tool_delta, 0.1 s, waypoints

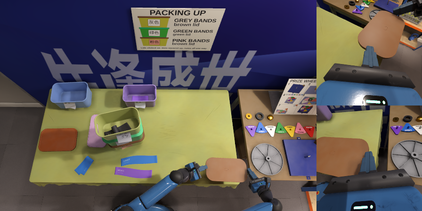R 540 1308 115, -21 56 80, 97 -1 26, 0. L 278 1311 137, 81 52 29, 34 0 -94, 0. Base. Camera 2247, 0 93 38, 100 0 0

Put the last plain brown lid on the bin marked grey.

R533497480502500501500 L537502481500501500500 B501500500
